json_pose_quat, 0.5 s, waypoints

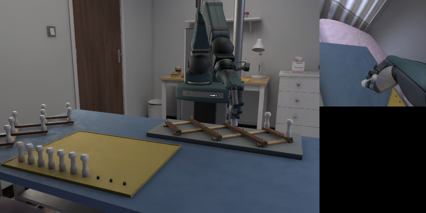R 645 284 925, 12 6 -99, 90 41 13, 3, tips 15 35 124, 24 52 126, 7 55 125. Base. Camera 1458 409 1127, -89 -40 -22, -41 91 -1
{"arm": {"position": [0.645, 0.284, 0.925], "rotation": [0.035, 0.540, 0.839, 0.056], "gripper": 0.003, "thumb": [0.015, 0.035, 0.124], "index": [0.024, 0.052, 0.126], "middle": [0.007, 0.055, 0.125]}, "base": [0.000, 0.000, 0.000]}

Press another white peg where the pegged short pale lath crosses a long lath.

{"arm": {"position": [0.646, 0.283, 0.925], "gripper": 0.000, "thumb": [0.016, 0.048, 0.120], "index": [0.023, 0.046, 0.124], "middle": [0.006, 0.049, 0.122]}, "base": [0.000, 0.000, 0.125]}
